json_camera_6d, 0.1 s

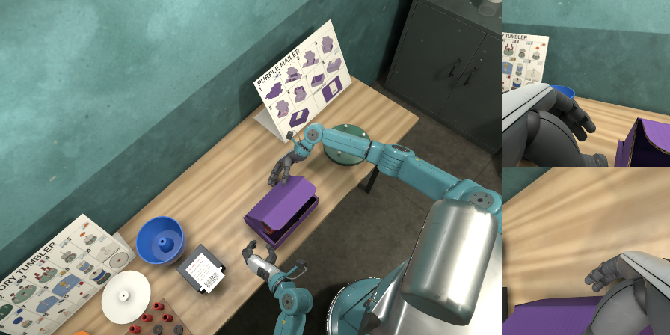R 95 54 1289, -39 90 -18, -36 3 93, 93, tips 15 -7 124, 21 101 125, 4 100 125. L 31 247 1110, 7 -40 91, 99 16 -1, 29, tips 15 -25 124, 21 -69 125, 4 -69 125. Base. Camera 2067, -11 -45 -89
{"right": {"position": [0.095, 0.054, 1.289], "rotation": [-0.851, -0.424, -0.309, -0.356, 0.035, 0.934], "gripper": 0.093, "thumb": [0.015, -0.007, 0.124], "index": [0.021, 0.101, 0.125], "middle": [0.004, 0.100, 0.125]}, "left": {"position": [0.031, 0.247, 1.110], "rotation": [0.144, -0.903, -0.404, 0.987, 0.160, -0.005], "gripper": 0.029, "thumb": [0.015, -0.025, 0.124], "index": [0.021, -0.069, 0.125], "middle": [0.004, -0.069, 0.125]}, "base": [0.000, 0.000, 0.000]}

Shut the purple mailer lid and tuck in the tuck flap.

{"right": {"position": [0.096, 0.054, 1.289], "rotation": [-0.851, -0.424, -0.311, -0.358, 0.033, 0.933], "gripper": 0.091, "thumb": [0.013, -0.005, 0.125], "index": [0.021, 0.101, 0.125], "middle": [0.004, 0.100, 0.125]}, "left": {"position": [0.031, 0.229, 1.095], "rotation": [0.302, -0.881, -0.363, 0.948, 0.316, 0.021], "gripper": 0.036, "thumb": [0.015, -0.022, 0.124], "index": [0.021, -0.073, 0.125], "middle": [0.004, -0.073, 0.125]}, "base": [0.000, 0.000, 0.000]}
